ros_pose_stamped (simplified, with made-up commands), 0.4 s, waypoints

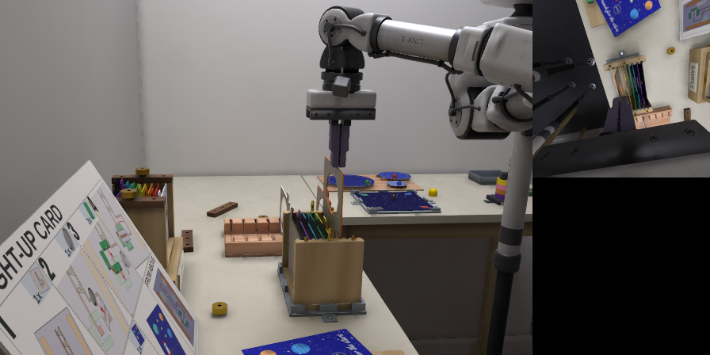R 507 193 264, 0 0 -100, 96 29 0, 2. Base. Camera 455 1110 454, 19 -95 -24, -98 -19 1
pose: {position: {x: 0.5070, y: 0.1932, z: 0.2643}, orientation: {x: -0.598, y: -0.802, z: -0.001, w: 0.001}}
gripper: {position: 0.0016}
base: {forward: 0.0000, left: 0.0000, turn_left: 0.000}

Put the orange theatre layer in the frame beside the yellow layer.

pose: {position: {x: 0.5072, y: 0.1939, z: 0.2034}, orientation: {x: -0.597, y: -0.802, z: -0.001, w: 0.000}}
gripper: {position: 0.0003}
